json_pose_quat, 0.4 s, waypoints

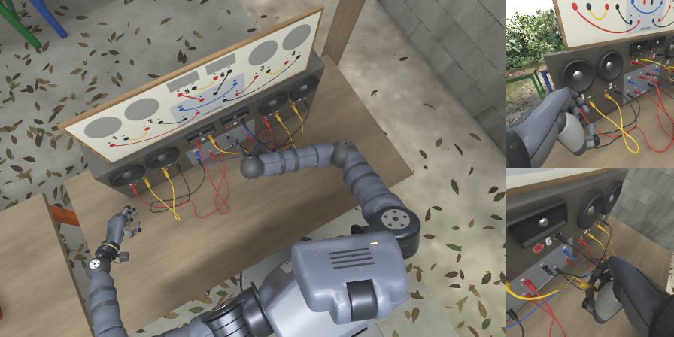R 519 -42 231, 27 30 -92, 30 -93 -22, 0, tips 17 36 106, 18 56 108, 6 45 63, -10 43 56, -22 41 51. L 505 419 206, 16 -57 -81, -93 18 -31, 11, tips 17 -28 106, 17 -66 108, 6 -44 74, -10 -40 66, -21 -39 59. Base. Camera 171 118 1355, 25 -13 -96, -47 -88 0
{"right": {"position": [0.519, -0.042, 0.231], "rotation": [0.134, -0.970, -0.132, -0.156], "gripper": 0.000, "thumb": [0.017, 0.036, 0.106], "index": [0.018, 0.056, 0.108], "middle": [0.006, 0.045, 0.063], "ring": [-0.010, 0.043, 0.056], "little": [-0.022, 0.041, 0.051]}, "left": {"position": [0.505, 0.419, 0.206], "rotation": [0.113, 0.571, -0.761, 0.289], "gripper": 0.011, "thumb": [0.017, -0.028, 0.106], "index": [0.017, -0.066, 0.108], "middle": [0.006, -0.044, 0.074], "ring": [-0.010, -0.040, 0.066], "little": [-0.021, -0.039, 0.059]}, "base": [0.000, 0.000, 0.000]}

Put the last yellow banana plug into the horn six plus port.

{"right": {"position": [0.594, -0.033, 0.226], "rotation": [0.098, -0.974, 0.038, -0.199], "thumb": [0.021, 0.061, 0.089], "index": [0.025, 0.031, 0.089], "middle": [0.006, 0.044, 0.063], "ring": [-0.011, 0.044, 0.055], "little": [-0.021, 0.041, 0.051]}, "left": {"rotation": [0.113, 0.570, -0.761, 0.289]}}
